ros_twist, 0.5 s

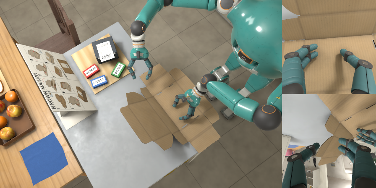R 644 -200 904, 39 62 -68, -81 58 6, 49, tips 0 -34 146, 12 33 147, -12 33 147. L 573 34 809, 64 0 -76, -8 -99 -6, 59, tips 0 39 146, 12 -38 146, -12 -37 146. Base. Camera 850 293 2018, -13 -34 -93, -84 54 -8

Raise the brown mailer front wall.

right_twist: {linear: {x: -0.131, y: -0.013, z: 0.008}, angular: {x: -0.51, y: -0.35, z: 0.30}}
right_gripper: {position: 0.050}
right_thumb: {thumb_x: 0.000, thumb_y: 0.000, thumb_z: 0.000}
right_index: {index_x: 0.000, index_y: 0.000, index_z: 0.000}
right_middle: {middle_x: 0.000, middle_y: 0.000, middle_z: 0.000}
left_twist: {linear: {x: -0.004, y: 0.011, z: 0.018}, angular: {x: 0.02, y: 0.29, z: -0.02}}
left_gripper: {position: 0.074}
left_thumb: {thumb_x: 0.000, thumb_y: 0.020, thumb_z: 0.000}
left_index: {index_x: 0.000, index_y: -0.020, index_z: 0.000}
left_middle: {middle_x: 0.000, middle_y: -0.019, middle_z: 0.000}
cmd_vel: {linear: {x: 0.000, y: 0.000}, angular: {z: 0.000}}
